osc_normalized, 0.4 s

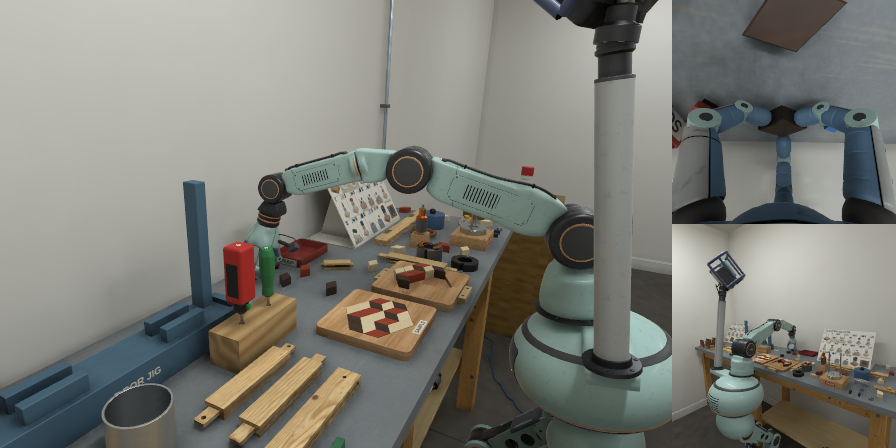R 713 136 14, 23 9 -97, 37 91 18, 30, tips 0 -24 132, 19 10 133, -20 11 132. Base. Camera 21 1004 487, 44 -85 -29, -89 -46 2

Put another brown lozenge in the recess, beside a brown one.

[-0.055, -0.011, 0.204, 0.000, 0.000, -0.079, 0.81, 0.000, 0.014, -0.003, -0.006, -0.001, 0.002, 0.000, 0.000, 0.000, 0.000, 0.000, 0.000]
